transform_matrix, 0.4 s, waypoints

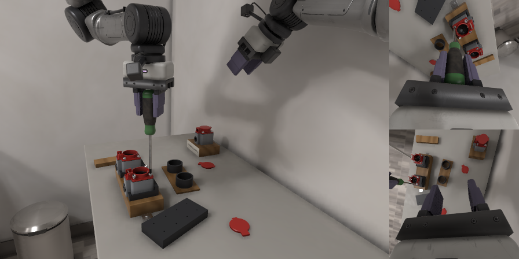R 294 -175 346, 29 60 -74, 91 -42 1, 50. L 115 -10 250, 5 1 -100, -9 100 0, 29. Base. Camera -353 -271 372, 91 30 -30, 33 -94 4
right matrix: 0.312 0.906 0.287 0.294 0.676 -0.424 0.603 -0.175 0.668 0.006 -0.744 0.346; gripper: 0.050
left matrix: -0.995 -0.086 0.048 0.115 -0.085 0.996 0.007 -0.010 -0.048 0.002 -0.999 0.250; gripper: 0.029
base: 0.000 0.000 0.000

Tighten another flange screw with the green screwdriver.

right matrix: 0.312 0.906 0.286 0.294 0.676 -0.423 0.603 -0.176 0.668 0.006 -0.744 0.346
left matrix: -0.609 0.792 0.037 0.114 0.791 0.610 -0.045 -0.012 -0.058 0.002 -0.998 0.248; gripper: 0.000
